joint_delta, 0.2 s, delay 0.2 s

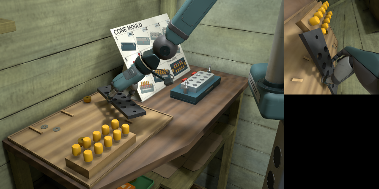R joints -95 40 105 -12 -45, 22 624 82, 40 32 -86, -63 78 0, 37, tips 16 11 125, 16 82 126, 6 45 63. Torso joints 624. Base. Camera -807 411 515, 89 15 -44, 17 -99 1

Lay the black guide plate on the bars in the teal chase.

R497390653457502485t501526496i502473495m500500500 B500500500
